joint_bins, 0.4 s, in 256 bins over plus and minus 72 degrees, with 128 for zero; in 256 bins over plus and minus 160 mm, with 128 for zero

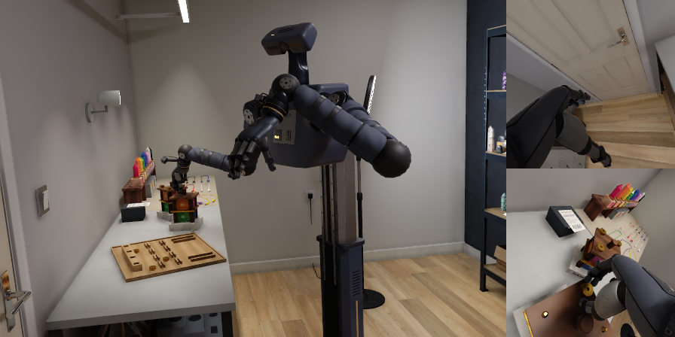R joints -16 40 62 77 10 -74 38, 181 -814 179, -1 -1 -100, -6 -100 1, 30, tips 15 25 124, 24 69 125, 6 69 126, -10 41 64, -22 40 57. L joints 40 63 -13 129 64 -100 40, 457 320 435, 0 0 -100, -100 0 0, 96, tips 15 12 123, 21 -106 124, 4 -106 125, -13 -107 122, -28 -104 102. Torso joints 910. Base. Camera 1071 1307 625, -52 -84 -16, -84 54 -6

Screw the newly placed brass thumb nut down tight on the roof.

108 135 139 112 199 148 34 80 128 128 128 128 128 128 128 128 128 128 127 129 128 128 128 128 128 128 128 128 128 128 255 128 128 128 128 128 128 128 128 128 128 128 128 128 128 128 128 128 128 128
